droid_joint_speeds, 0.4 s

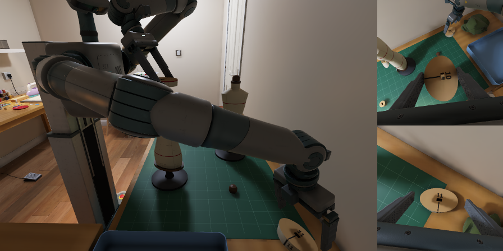R joints 89 36 -113 55 -73 53 -12, 818 -378 71, 26 13 -96, 45 -89 0, 128. L joints 126 -4 -82 123 -88 88 115, 391 -146 422, 54 -14 -83, -26 -97 0, 80. Torso joints 699. Base. Camera 563 -780 528, -13 91 -40, 99 13 -2

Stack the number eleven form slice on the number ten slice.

[-0.18, -0.06, 0.04, -0.14, 0.01, -0.11, -0.13, 0.00, -0.04, -0.03, -0.05, 0.02, -0.04, -0.01, 0.03, 0.45, 0.000, 0.000, 0.000, 0.000]
